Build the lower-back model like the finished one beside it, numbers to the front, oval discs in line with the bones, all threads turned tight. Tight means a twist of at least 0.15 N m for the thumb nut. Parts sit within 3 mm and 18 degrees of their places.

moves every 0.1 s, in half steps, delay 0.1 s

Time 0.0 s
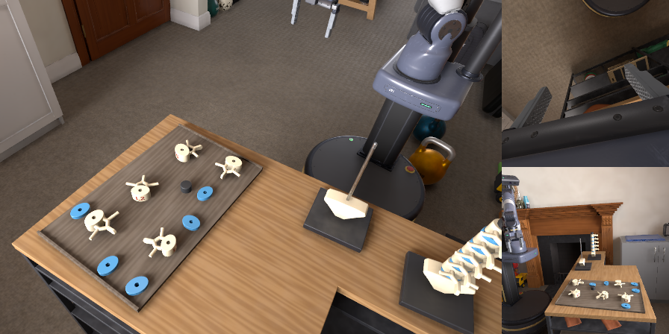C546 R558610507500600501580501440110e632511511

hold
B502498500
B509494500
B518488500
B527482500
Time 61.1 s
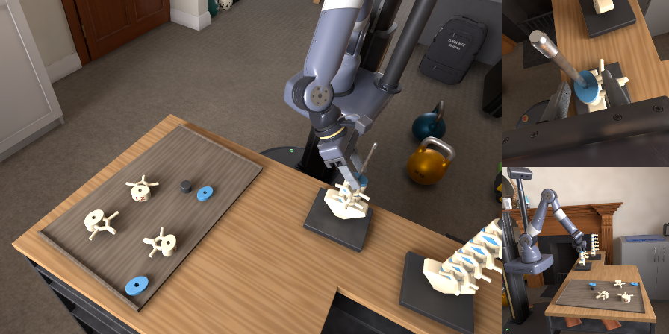C546 R578638379561573470456499410048e558522436

R482482507
R459470513
R428470510500506500500
R401480502500514500495
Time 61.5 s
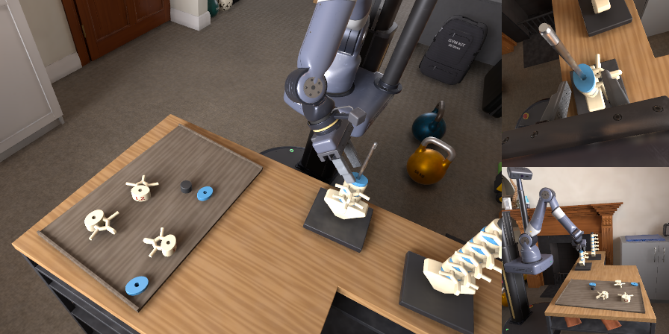C546 R569633380560573468455499411048e555520441

R385492493500526500500
R375502486500538500500
R371508485500544500500
R374510484500546500500
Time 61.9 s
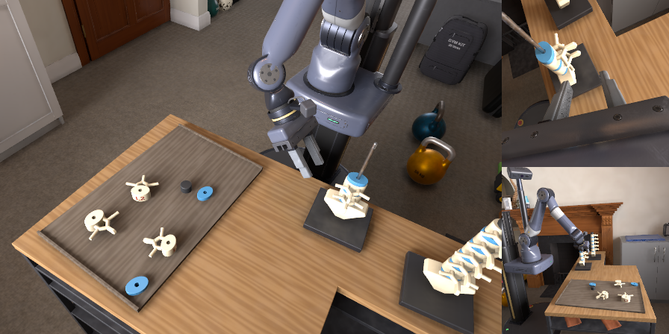C546 R542633378551573454434499425043e545523444

R373512481500548500500
R369514480502548501500
R373516481501548503500
R372516483499548502500
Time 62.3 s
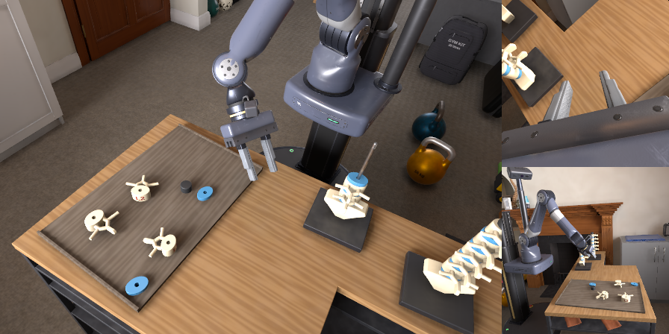C546 R514636374532573440412500453043e535527444

R372516483499548502500
R373516481500548500500
R375518482500548500500
R370520482499548502500
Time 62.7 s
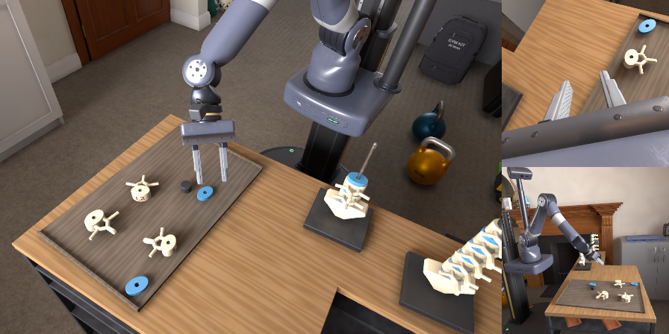C546 R486640370509573433401500487043e526534444

R371518485499548502500
R371518485499548502500
R374520484501548503500
R371522485502548501500
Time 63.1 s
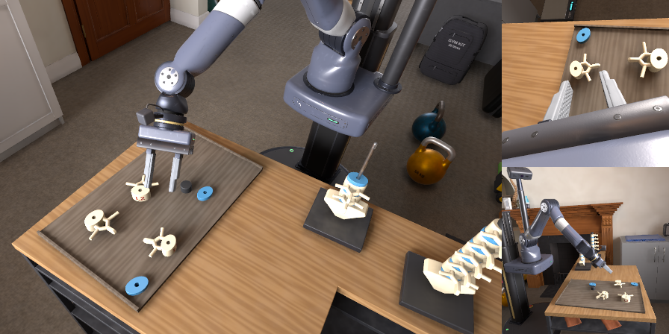C546 R458644367485573434402499522043e517544441

R377522485499542502500
R384524486499534502500
R395528486499522502500
R409532488499512502500
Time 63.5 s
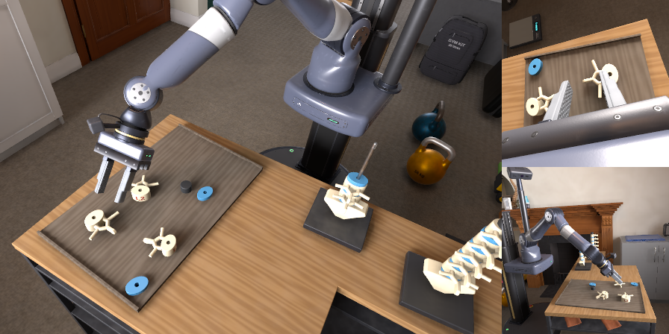C546 R432650364469573440411499546043e509559437

R446528494
R482518496
R499506497
hold
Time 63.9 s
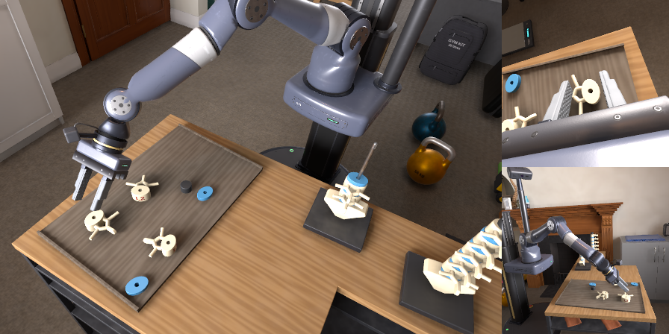C546 R425654363467573440412499547043e505568437

R503500499
hold
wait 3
R504496502
hold
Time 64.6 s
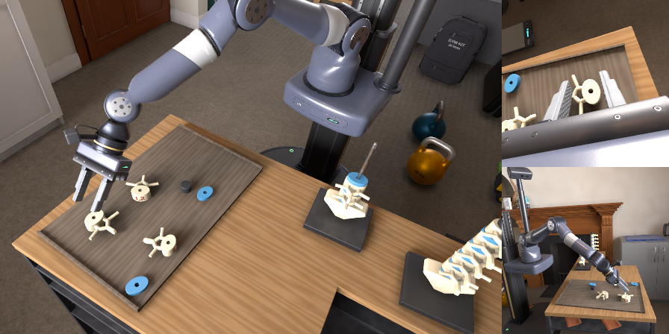C546 R425655363467573440412499547043e505567436

hold
hold
R500520500
R500540500500502500500
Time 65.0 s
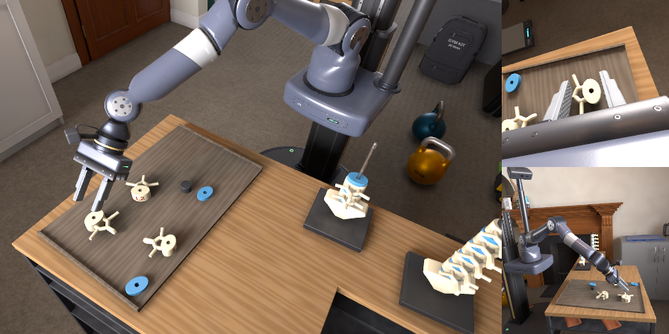C546 R425656363467573440412499547043e505568436

R502550501
R502546501
R502532501
R502518501
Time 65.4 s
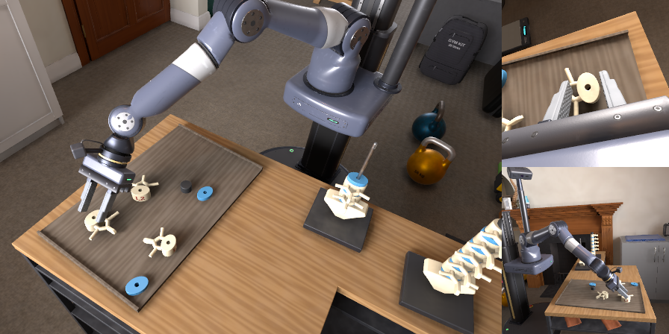C546 R425666363467573441412499548043e503575435

hold
hold
R500498500
hold
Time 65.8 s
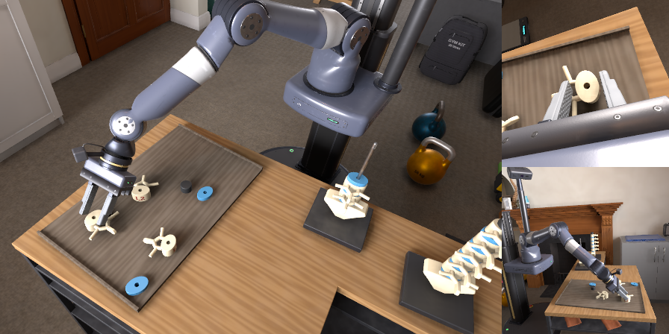C546 R425667362467573441412499548043e503576435

hold
R501496503500500500460
R501496503500500500460
R501498503500500500461
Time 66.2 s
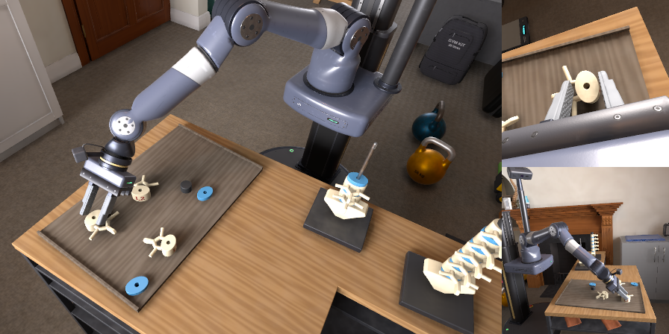C546 R425667363467573441412499548034e503576435

hold
R502494501
R505472502
R513446506500498500500
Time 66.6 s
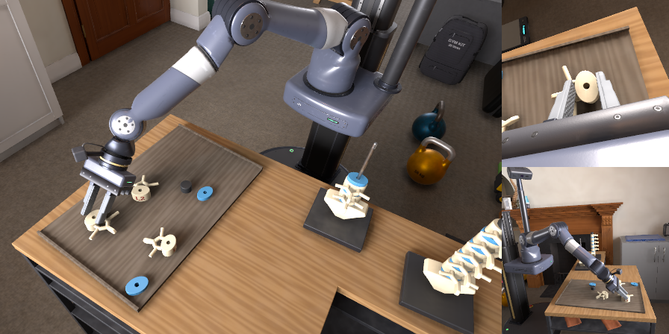C546 R425665363467573441412499548033e503574435

R539430515500488500500
R565430526500476500500
R578438532500460500500
R580452531500448500500
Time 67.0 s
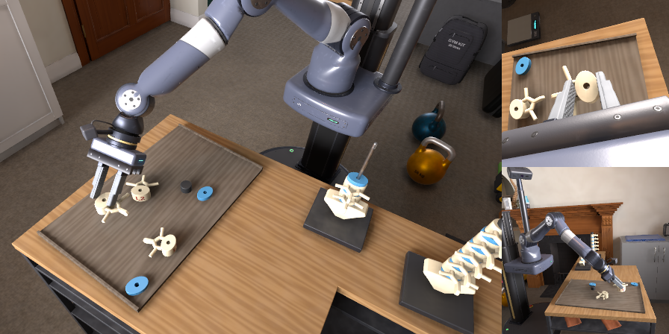C546 R437651367477573436405498532033e508557440

R573464528500444500500
R569470526500440500500
R565476526499440497500
R563476526499440497500
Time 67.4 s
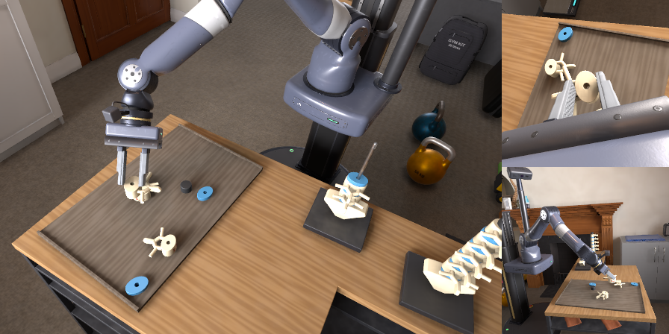C546 R452644373506573432401498490033e509551445

R562476527500440500500
R564476528500440500500
R563478530500440500500
R563480530500440500500
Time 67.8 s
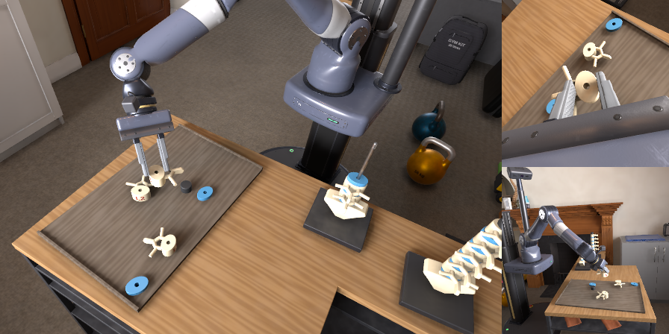C546 R466640379534574441414498448033e508551446

R561480529501440498500
R561478531501440498500
R561478531500440500500
R561478529500440500500
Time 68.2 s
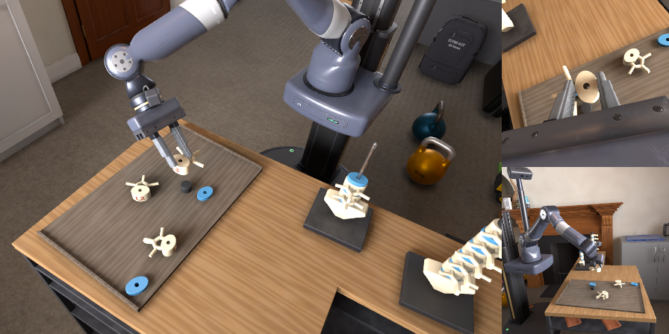C546 R479635385556574462445499417033e510551444

R559478526502442501500
R559478526502442501500
R559476524500440500500
R558476523500442500500
